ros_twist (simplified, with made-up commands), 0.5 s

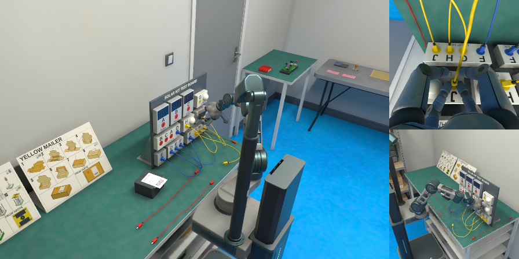R 535 -433 182, 68 4 -73, 47 74 47, 28, tips 0 -29 158, 28 0 158, 0 19 158, -18 0 158. Base. Camera -444 1044 1214, 49 -69 -53, -80 -60 4

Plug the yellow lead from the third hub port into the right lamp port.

twist: {linear: {x: 0.001, y: 0.000, z: -0.006}, angular: {x: 0.00, y: 0.00, z: 0.00}}
gripper: {position: 0.013}
thumb: {thumb_x: 0.000, thumb_y: 0.000, thumb_z: 0.000}
index: {index_x: 0.000, index_y: 0.000, index_z: 0.000}
middle: {middle_x: 0.000, middle_y: 0.000, middle_z: 0.000}
ring: {ring_x: 0.000, ring_y: 0.000, ring_z: 0.000}
cmd_vel: {linear: {x: 0.000, y: 0.000}, angular: {z: 0.000}}
